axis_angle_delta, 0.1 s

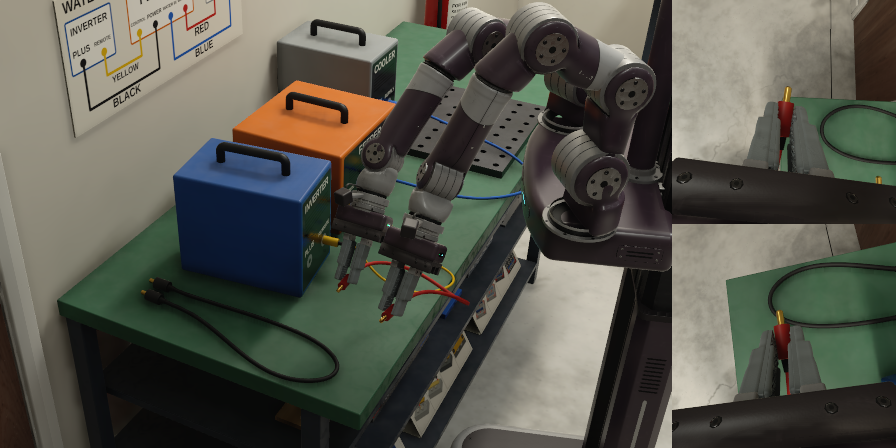R 459 268 1027, 18 58 -80, 95 -32 -1, 14. L 365 401 1076, 25 54 -81, 91 -42 0, 14. Base. Camera 283 1579 2019, 12 -82 -55, -99 -16 2

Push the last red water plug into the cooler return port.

right position: 0.3 0.0 5.7; rotation: -0.02 0.03 -1.00 5.1; gripper: 0.0
left position: 1.0 2.8 3.8; rotation: -0.01 -0.05 -1.00 3.5; gripper: 0.0
base: 0.0 0.0 0.0
